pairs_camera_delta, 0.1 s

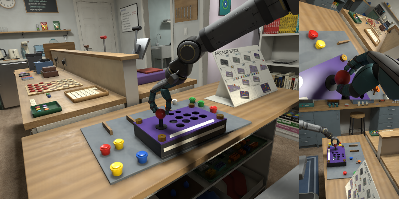R 37 35 621, 7 95 30, -75 -15 64, 32, tips 12 17 104, 20 62 105, 5 61 105. Base. Camera 358, -6 -95 -31

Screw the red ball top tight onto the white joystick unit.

position x=-1 y=-2 z=+1 rotation rx=-1.3 ry=-21.8 rz=-6.5 grip=-1 thumb thumb_x=+0 thumb_y=+1 thumb_z=+1 index index_x=+0 index_y=-1 index_z=+0 middle middle_x=+0 middle_y=+0 middle_z=+0 | base forward=+0 left=+0 turn_left=+0.0
